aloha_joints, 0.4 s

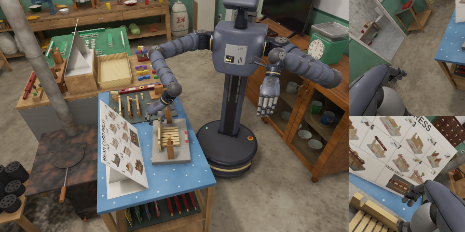R joints 93 35 -100 80 59 -97 109, 635 -288 150, -4 -3 -100, 43 -90 1, 34, tips 15 22 124, 24 72 126, 6 71 125, -10 41 66, -21 39 60. L joints 82 50 -58 118 64 -98 58, 520 201 296, 0 0 -100, -100 0 0, 96, tips 15 12 123, 21 -106 124, 4 -106 125, -13 -107 122, -28 -104 102. Torso joints 658. Base. Camera 1402 176 957, -68 -32 -65, -38 92 -5
[1.434, 0.873, -1.014, 2.060, 1.112, -1.714, 1.019, 1.00, 0.015, 0.012, 0.123, 0.021, -0.106, 0.124, 0.004, -0.106, 0.125, -0.013, -0.107, 0.122, -0.028, -0.104, 0.102, 1.620, 0.613, -1.751, 1.404, 1.035, -1.687, 1.897, 0.36, 0.015, 0.022, 0.124, 0.024, 0.072, 0.126, 0.006, 0.071, 0.125, -0.010, 0.041, 0.066, -0.021, 0.039, 0.060, 0.658, 0.000, 0.000, 0.000]

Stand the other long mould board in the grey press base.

[1.443, 0.870, -1.010, 2.054, 1.120, -1.720, 1.015, 1.00, 0.015, 0.012, 0.123, 0.021, -0.106, 0.124, 0.004, -0.106, 0.125, -0.013, -0.107, 0.122, -0.028, -0.104, 0.102, 1.643, 0.850, -1.767, 1.563, 1.011, -1.611, 1.813, 0.36, 0.015, 0.022, 0.124, 0.024, 0.072, 0.126, 0.006, 0.071, 0.125, -0.010, 0.041, 0.066, -0.022, 0.039, 0.060, 0.653, 0.000, 0.000, 0.000]
